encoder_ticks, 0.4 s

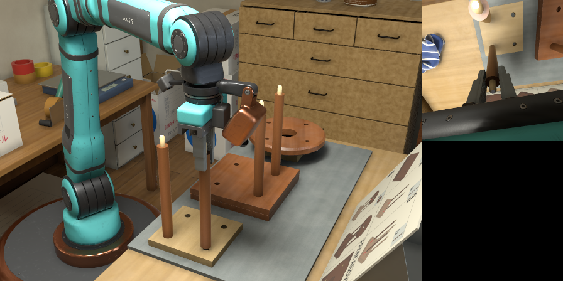R joints 16 6 85 0 89 -31, 691 -183 226, 0 0 -100, -25 97 0, 21. Camera 1195 -793 659, -56 70 -45, 78 62 -1
2233,2113,3012,2049,3066,1698,21

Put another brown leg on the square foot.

2212,2103,2953,2049,3136,1398,0
